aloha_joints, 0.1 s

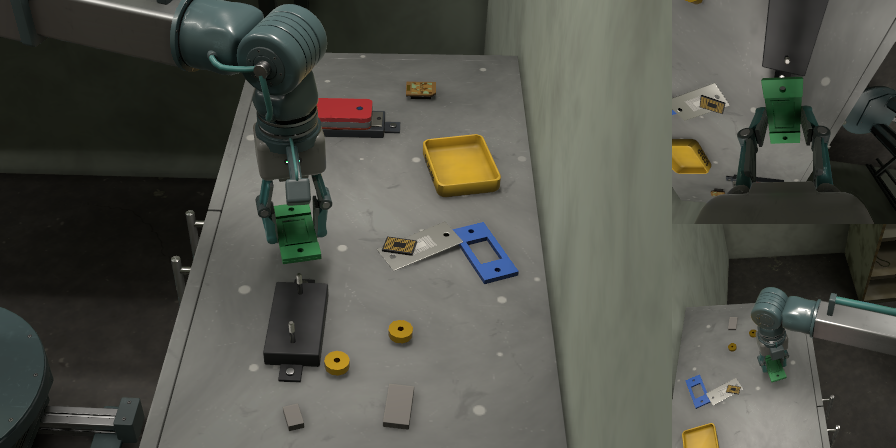R joints 30 90 122 169 0 -90 55, 700 -375 867, 0 1 -100, -100 -9 0, 43. Torso joints 601. Base. Camera 697 -1208 1566, 4 76 -64, 100 -8 -3
[0.524, 1.576, 0.122, 0.169, 0.005, -1.579, 0.956, 0.45, 0.601, 0.000, 0.000, 0.000]

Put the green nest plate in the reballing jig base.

[0.598, 1.586, 0.137, 0.184, 0.001, -1.587, 1.049, 0.36, 0.600, 0.000, 0.000, 0.000]
